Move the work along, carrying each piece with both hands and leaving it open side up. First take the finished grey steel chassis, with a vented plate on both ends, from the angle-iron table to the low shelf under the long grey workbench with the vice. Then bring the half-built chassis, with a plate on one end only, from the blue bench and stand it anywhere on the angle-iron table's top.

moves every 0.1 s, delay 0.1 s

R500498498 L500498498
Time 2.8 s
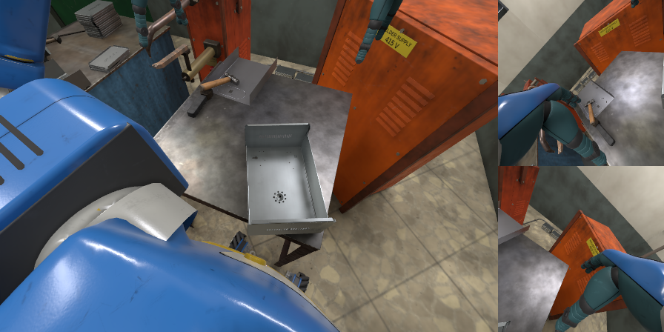C559 R562553358500600500553500585096t515488623i521606624m504606625e600526273 L452551369500600500447500415096t515512623i521394624m504394625e392561315 E532559

E494499
E477495
R501499499 E453490
E425485
E399479
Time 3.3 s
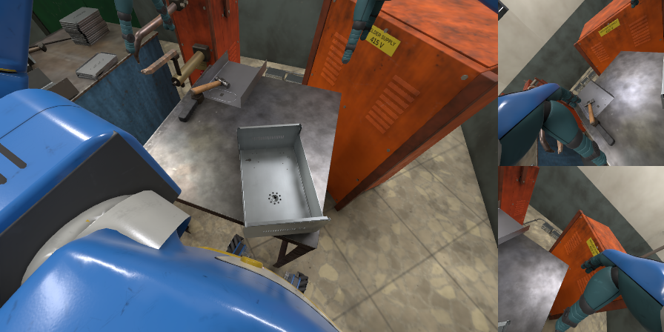C558 R547553364500600500543500590096t515488623i521606624m504606625e595527284 L436551362500600500457500410096t515512623i521394624m504394625e383561301 E526557

E375474
E355470
E341467
E332466
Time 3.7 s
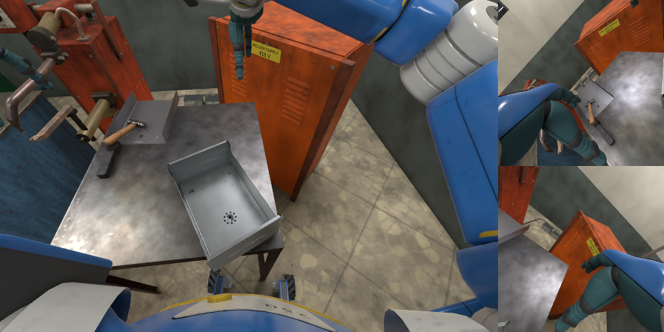C551 R471556368500600500490500599096t515488623i521606624m504606625e554529324 L378553308500600500510500401096t515512623i521394624m504394625e364563229 E494551

E329465
E331465
E339467
E354470
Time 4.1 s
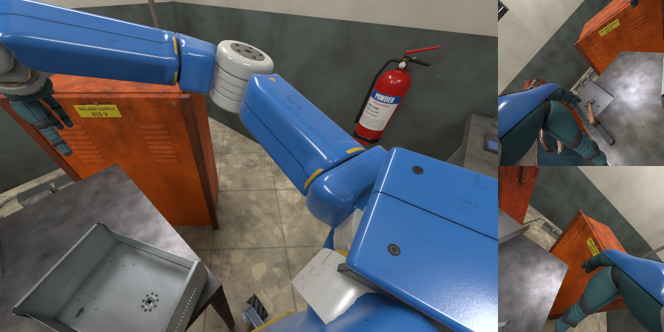C542 R387559312500600500426500567096t515488623i521606624m504606625e477532335 L357557205500600500574500433096t515512623i521394624m504394625e400567137 E452542

E373474
E397479
E425485
E455491
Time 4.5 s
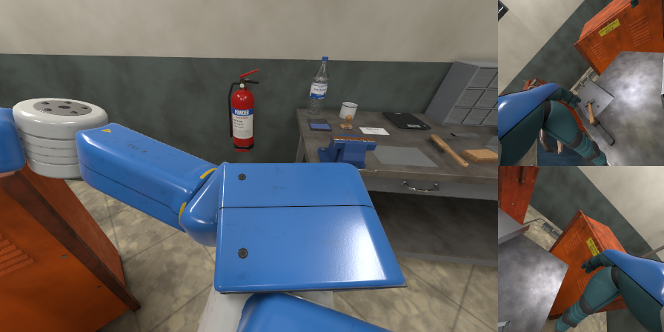C536 R360561241500600500402500519096t515488623i521606624m504606625e425534307 L390559134500600500598500481096t515512623i521394624m504394625e462569098 E421536

hold
hold
hold
hold
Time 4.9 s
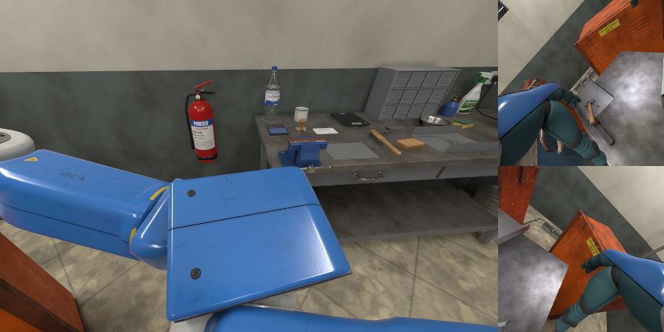C534 R359562225500600500400500508096t515488623i521606624m504606625e417535298 L401560122500600500600500492096t515512623i521394624m504394625e477570094 E414534

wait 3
E510501
E532504
E562508
E594512
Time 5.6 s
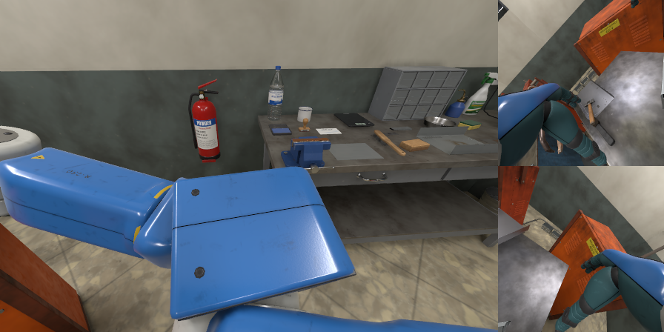C535 R359561235500600500401500515096t515488623i521606624m504606625e422535304 L394559130500600500599500485096t515512623i521394624m504394625e467569096 E418535

E620516
E641519
E655521
E659521
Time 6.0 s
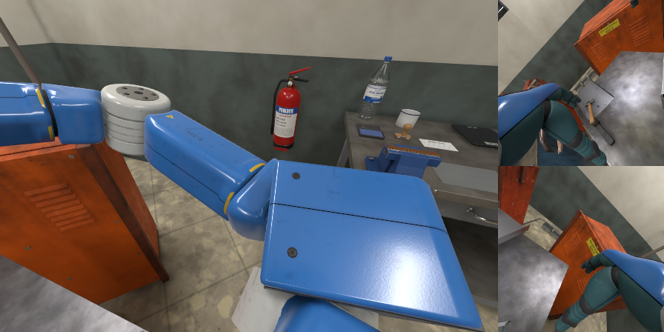C539 R382560304500600500422500562096t515488623i521606624m504606625e470533333 L359558196500600500578500438096t515512623i521394624m504394625e406568131 E448539

E652520
E638518
E616515
E588512
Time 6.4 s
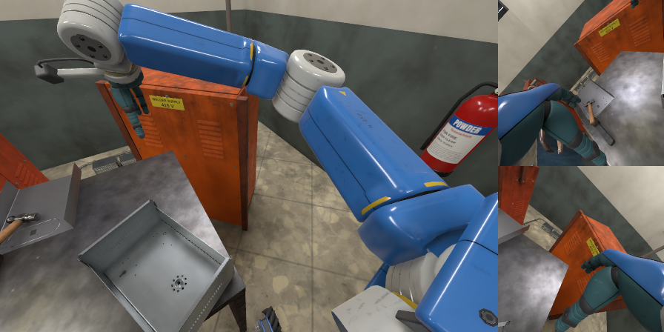C544 R452558361500600500475500597096t515488623i521606624m504606625e540531330 L368556288500600500525500403096t515512623i521394624m504394625e366566208 E486544

E554507
hold
hold
hold
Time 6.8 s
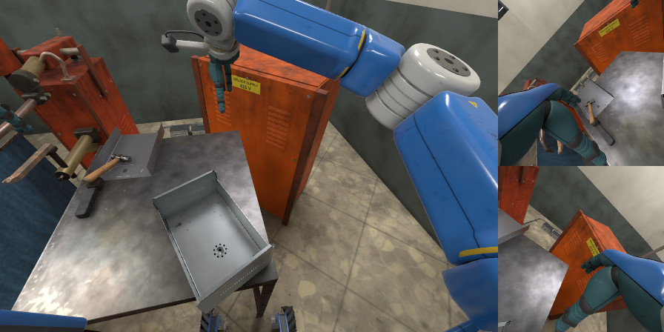C546 R485557369500600500499500600096t515488623i521606624m504606625e563531317 L386555319500600500501500400096t515512623i521394624m504394625e364565241 E500546

hold
hold
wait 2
B495497506
B486491519
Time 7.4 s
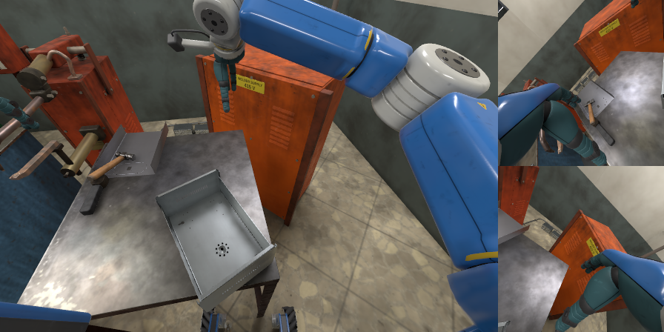C546 R486558369500600500500500600096t515488623i521606624m504606625e563531316 L387555319500600500500500400096t515512623i521394624m504394625e365565241 E500546

B475483534
B466476547
B458470557
B452466566
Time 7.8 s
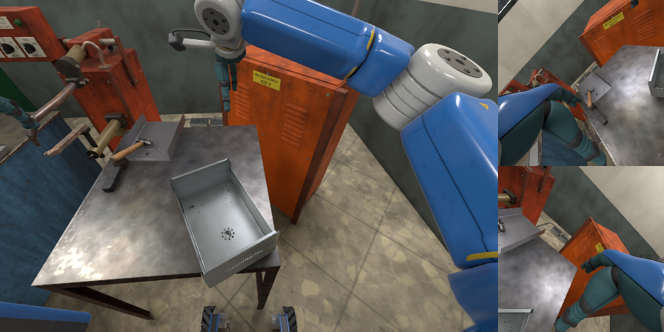C546 R487557368500600500500500600096t515488623i521606624m504606625e566531317 L387556319501600500500500400096t515512623i521394624m504394625e365565247 E500546

B450464570
B451464569
L501499501 B454466565
B459470559
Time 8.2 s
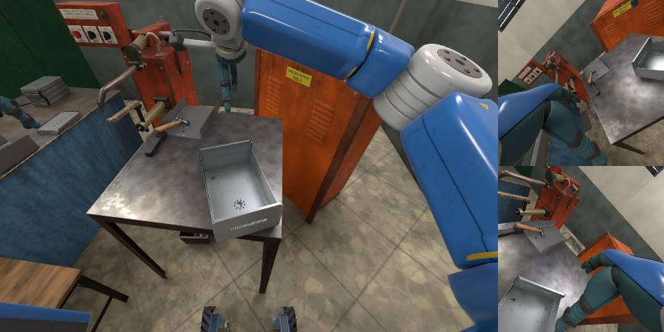C546 R486557369500600500500500600096t515488623i521606624m504606625e564531318 L387555319500600500500500400096t515512623i521394624m504394625e365565243 E500546

B467477547
B476484534
B487492518
hold
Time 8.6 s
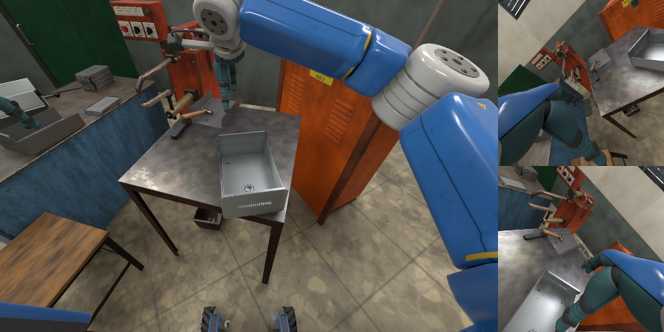C546 R485557369500600500500500600096t515488623i521606624m504606625e562531319 L386555320500600500500500400096t515512623i521394624m504394625e363566243 E500546

hold
hold
hold
hold
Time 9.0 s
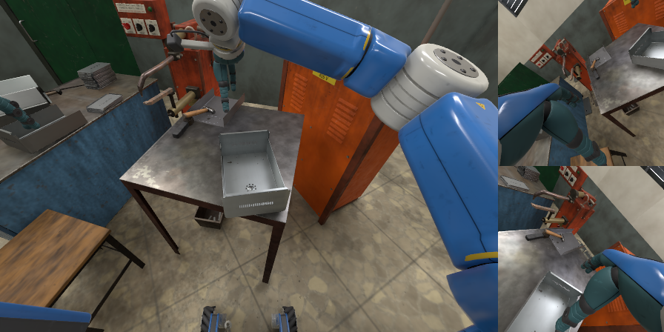C546 R486558369500600500500500600096t515488623i521606624m504606625e563531317 L386556319501600500500500400096t515512623i521394624m504394625e365565241 E500546

hold
hold
hold
hold
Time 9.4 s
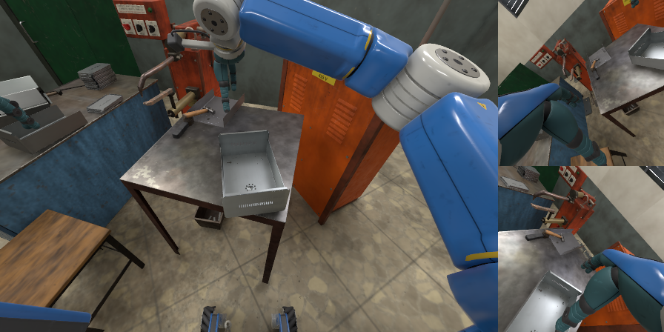C546 R486557369500600500500500600096t515488623i521606624m504606625e563531317 L386555319500600500500500400096t515512623i521394624m504394625e364565242 E500546

hold
R501498498
R502500499500499500500t500511501i500489501m500488500 L504499500500501500500t500489501i500511501m500512500
R504503499499496499500 L508502502501503501500e499497496
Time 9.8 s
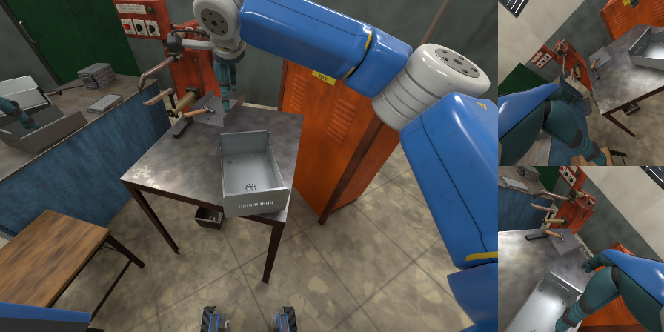C546 R486557369500600500500500600096t515490624i521603625m504604625e563531317 L387555320500600500500500400096t515510624i521397625m504396625e365565242 E500546

R507507498497492498500t500512501i500487501m500488500 L515505504501506502500t500488501i500513501m500512500e498494492
R509511497496489497500t500512500i500489500m500488500 L522509506502509502500t500488500i500511500m500512500e499495495
R512515497495484497500t500512500i500489500m500488500 L531513510502513502500t500488500i500511500m500512500
R516520497494480496500t500512500i500490500m500488500 L539518513503517503500t500488500i500510500m500512500
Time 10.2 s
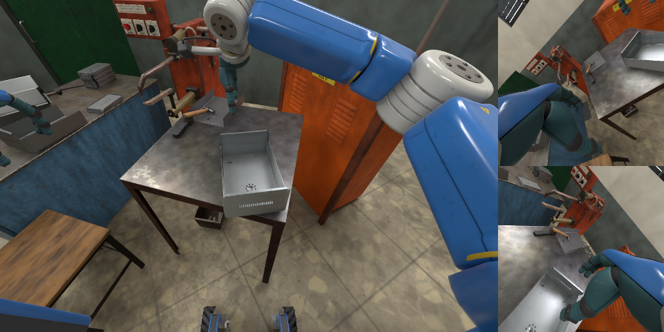C546 R488561368504600496488505599071t515504625i521589626m504590625e566532317 L393558322498600502490502401071t515496625i521411626m504410625e364563240 E500546

R519523496493476496500t500501500i500499500m500497500 L544520516504519504500t500499500i500501500m500502500e503508516
R521526495494473496500t500509500i500495500m500497500 L547522517504520504500t500491500i500505500m500503500e503507518
R523527495495470497500t500503500i500496500m500496500 L548522517504521504500t500497500i500504500m500504500e504505522
R524527495497469498500i500496500m500495500 L549523516504521504500i500504500e504503522
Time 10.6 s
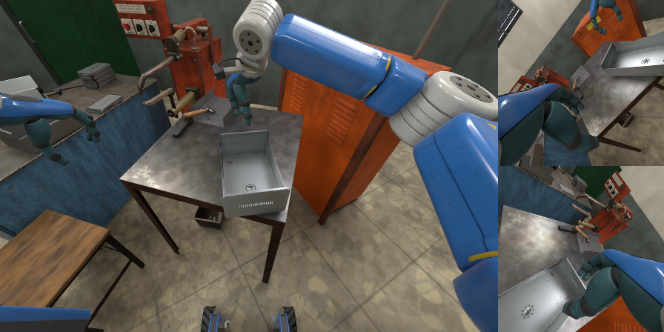C546 R496571366512599490455514588055t515512625i521582626m504582625e574539316 L410568329493600507464504407055t515488625i521418626m504417625e365565245 E500546

R524525494499470499500t500502500i500497500m500498500 L549522517504521504500t500498500i500503500m500502500
R523524494500471500500t501516498i500489499m500495499 L549523517504522504500t501484498i500511499m500505499
R523523495502472501500t500502500i500498500m500499500 L548523517504521503500t500498500i500502500m500501500
R523523495503471502500i500501500 L548523517504521503500
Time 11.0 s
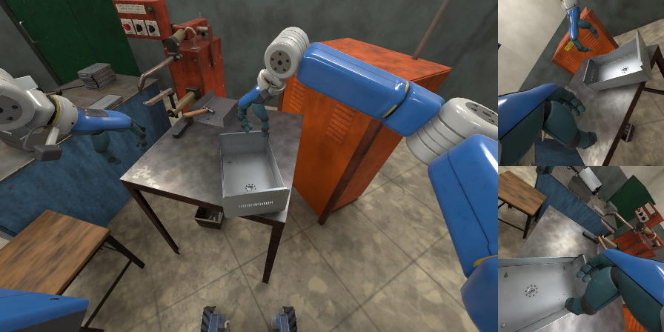C546 R506583365517599496420516558037t516523624i521573625m504576625e588550312 L432579337491598515435506424037t516477624i521427625m504423625e368567259 E500546

R523522495505472503500 L548522517504521504500
R523521495507473503500 L548522517505521504500
R523520495509475503500 L547523517505521504500t500502500
R522517495510475504500t500499500 L547523517504521504500
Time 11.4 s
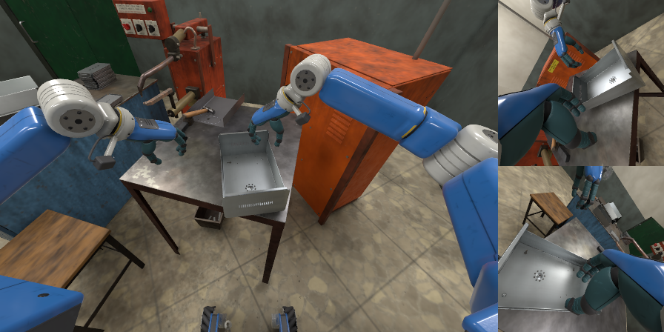C546 R515593363511599511404508525046t515517624i521578626m504577625e597559306 L451589345491597524415505447046t515483625i521423626m504422625e376574274 E500546

R520514495510477504500 L546522517504521504500
R518512495510480504500 L545521516504520504500
R516511496510483503500 L541520514504518503500
R513509497509487502500e512508488 L534516511503515502500
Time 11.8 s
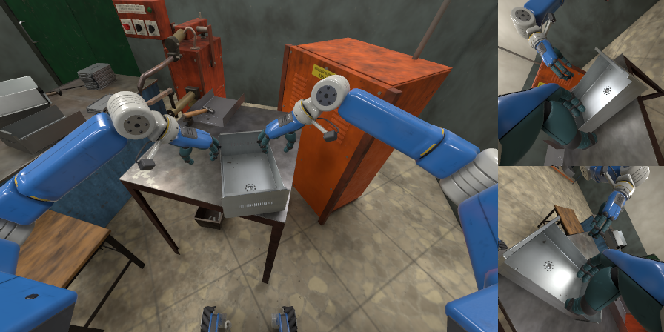C546 R522598363500596527400501497046t515516624i521578626m504577625e605565299 L469598352493595531404502473047t515484624i521423626m504422625e387580287 E500546

R509508497507490502500e509505491 L525512509502512502500
R506507497505493501500e506506493 L517507506502508502500
R504506498503496501500e503505496 L510504503501505501500
Re500503499
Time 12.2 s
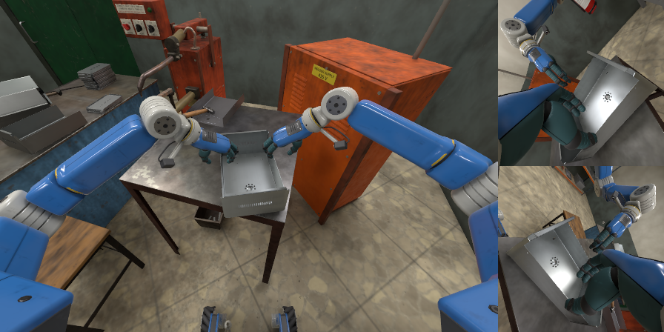C546 R524602362495594534401500486046t515516624i521578626m504577625e608567295 L477602355495594534401499486047t515484624i521423626m504422625e393582292 E500546

hold
hold
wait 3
R500498498 L500498499
R500497498 L500497498
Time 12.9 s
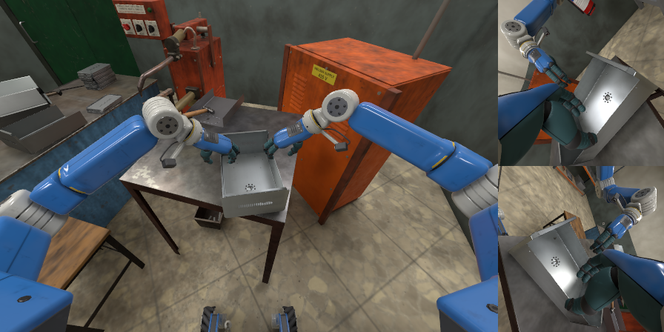C546 R525602362495594534401500486046t515516624i521578626m504577625e608568295 L477602356495594534401500486047t515484624i521423626m504422625e393582292 E500546

hold
hold
hold
R499504500t500505500i500495500m500495500 L499504500t500495500i500506500m500505500
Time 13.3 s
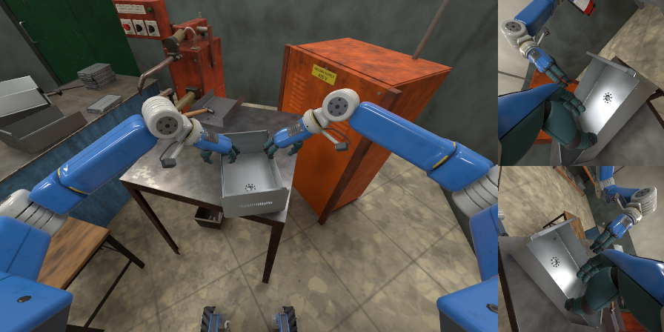C546 R525602362495594534401500486046t515516624i521578626m504577625e608567295 L477602355495594534401500486047t515484624i521423626m504422625e393582292 E500546

R498511500 L498511501
R497521502t500505500i500494500m500495500 L497521502t500495500i500506500m500505500
R496528503500500499500t500504500i500495500m500495500 L497527504t500495500i500504500m500505500
R496529505i500497499m500499499 L497529505501500500500t500499500i500501500m500501500
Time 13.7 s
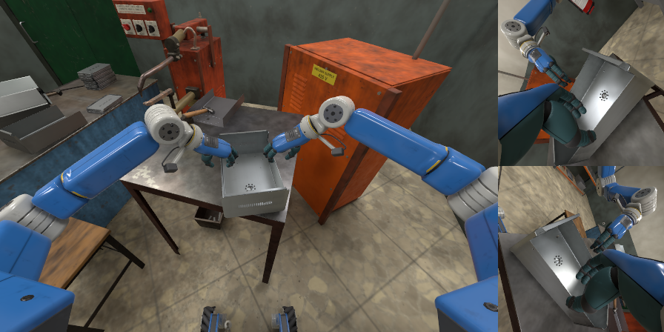C546 R524610363495594534401500486035t515521625i521571626m504572625e607571296 L476610357495594534401500486035t515479625i521429626m504428625e393585290 E500546

R497528506t501513497i500491498m500495499 L497528506t500493499i500506499m500503499
R498524507t500504499i500496499m500498499 L498524507t500498500i500501500m500501500
R499521506t501511498i500492499m500495500 L498520507t500494499i500504499m500503499
R500515504t499495501i500504501m500501501 L499514505t500501500i500498500m500501500
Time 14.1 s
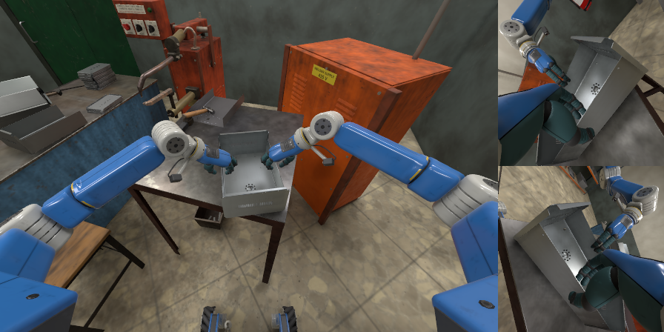C546 R523619366496594534401500486023t516529623i521565624m504568624e604575296 L476619359495594534401500486029t515475624i521433625m504430625e394589288 E500546

R500509503 L500509503i500498500
R499503501 L500504501
hold
hold
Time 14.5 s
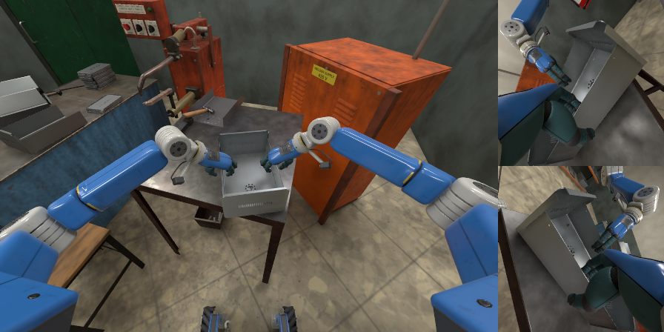C546 R523623367496594534401500486030t515524624i521569625m504569625e603578296 L475623361495594534401500486030t515476624i521431625m504431625e395591288 E500546

hold
Rt500505500i500496500m500495500 Lt500496500i500505500m500504500
hold
Ri500496500m500495500 Li500505500m500504500
Rt500504500i500496500m500495500 Lt500496500i500505500m500504500
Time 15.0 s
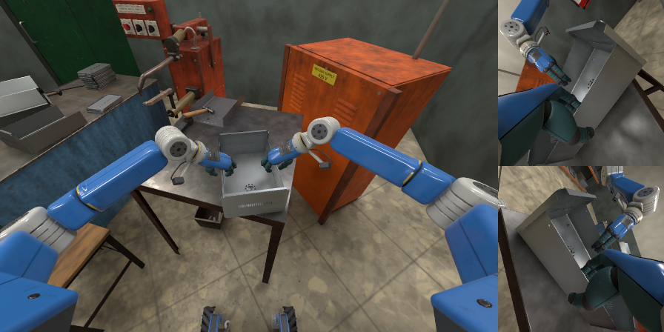C546 R523623367496594534401500486021t515529624i521566625m504565625e603578296 L475623361495594534401500486022t515472624i521435625m504435625e395591288 E500546

Ri500496500m500495500 Li500505500m500504500
Rt500503500i500496500m500495500 Lt500497500i500505500m500504500
Rt500503500i500496500m500494499 Lt500497500i500505500m500504500
Rt500503500i500496500m500494500 Lt500497500i500505500m500504500
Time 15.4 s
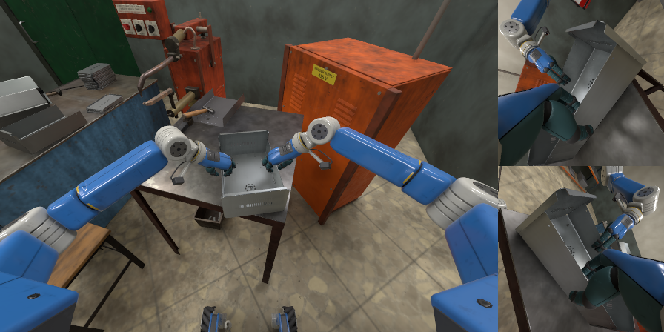C546 R523623367496594534401500486013t515532624i521561625m504559625e603578296 L475623361495594534401500486014t515469624i521441625m504439625e395591288 E500546

Rt500503500i500495500m500495500 Lt500496500i500505500m500504500
Rt500504500i500495500m500495500 Lt500496500i500506500m500504500
Ri500495500m500500499 Lt500496500i500501500m500504500
Rt500504500i500495500m500501499 Lt499496500m500504500
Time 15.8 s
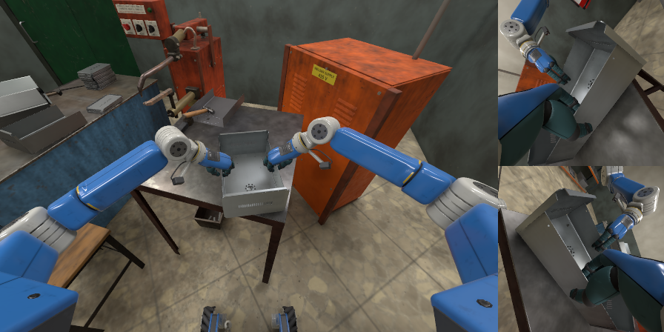C546 R522623367496594534401500486005t515536624i521556625m504555626e603578296 L475623361495594534401500486005t516465624i521445626m504444625e395591288 E500546

R501499500t500504500i500495500 Lt499496500m500505500
Rt500504500i500500499 Lt500496500m500499500
Rt500504500i500500499 Lt500496500
Rt500504500 Lt500496500m500499499
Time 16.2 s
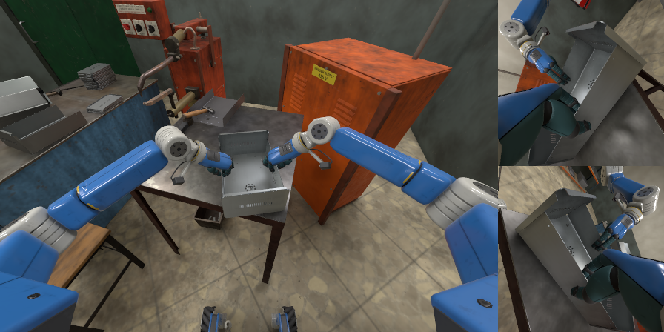C546 R523623367496594534401500486001t515540624i521556626m504556625e603578296 L475623361495594534401500486001t515460624i521444626m504444626e395591288 E500546

Rt500505498i499492498m500498499 Lt500498499i500504499m500503499
Rt502517492i499483494m500494497 Lt502486494i499512495m500507497
R500496499t504528485i498476489m500489495 L500496499t503474487i498520491m500511495
R500492499t504531483i497475487m501489495 L500492499t504469483i498524488m501513494
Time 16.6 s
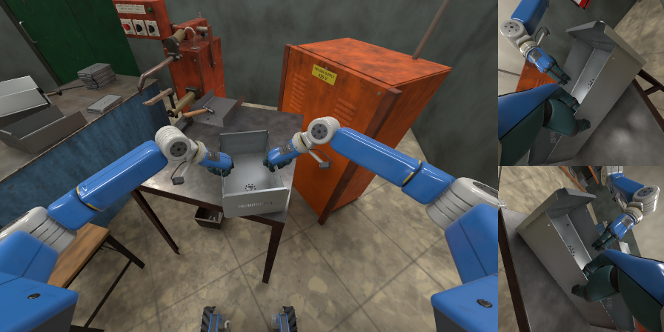C546 R523623367496594534401500486000t516543623i523554626m504555624e603578296 L475623361495594534401500486000t516457623i522446625m504445625e395591288 E500546

R500484499i496475487 L500484498
R501474499 L500474498
R501469495 L499469496
R500469490500501500500 L499469493500501500500
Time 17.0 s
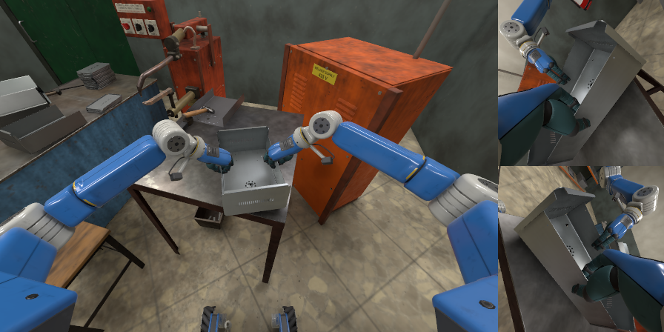C546 R523618367496594534401500486000t516543623i522554626m505554624e603576296 L475617360495594534401500486000t516457623i521446625m506446625e395589288 E500546

R500472481500503500500e511486496 L498473486500503500500
R500478470500505500500e517486490 L498478478500504500500
R499484460500506500500 L498483470501506500500
R499487455500507500500 L497486466501507500500
